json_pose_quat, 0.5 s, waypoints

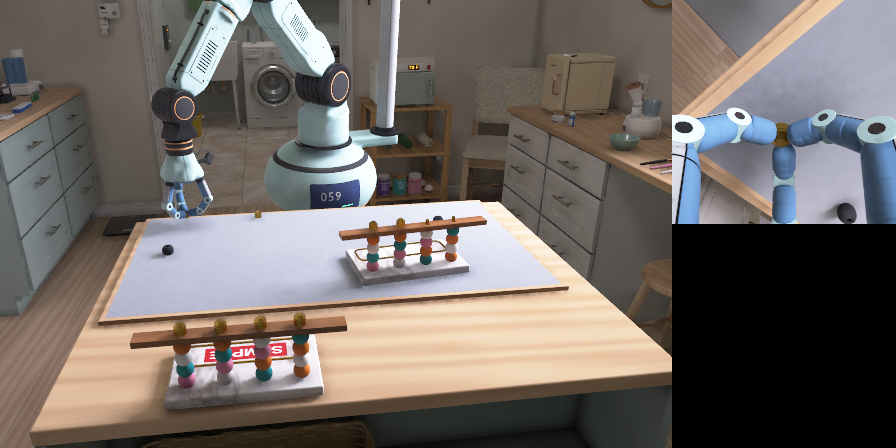R 280 -415 31, 0 -1 -100, 98 20 0, 10, tips 0 -15 132, 10 6 132, -11 6 132. Base. Camera 1562 -448 516, -88 27 -38, 30 95 -1
{"arm": {"position": [0.280, -0.415, 0.031], "rotation": [0.004, 0.632, 0.775, -0.002], "gripper": 0.010, "thumb": [0.000, -0.015, 0.132], "index": [0.010, 0.006, 0.132], "middle": [-0.011, 0.006, 0.132]}, "base": [0.000, 0.000, 0.000]}

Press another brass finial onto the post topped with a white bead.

{"arm": {"position": [0.356, -0.334, 0.059], "rotation": [0.003, 0.652, 0.758, 0.003], "gripper": 0.000, "thumb": [0.000, -0.006, 0.126], "index": [-0.001, -0.001, 0.123], "middle": [0.001, -0.001, 0.123]}}
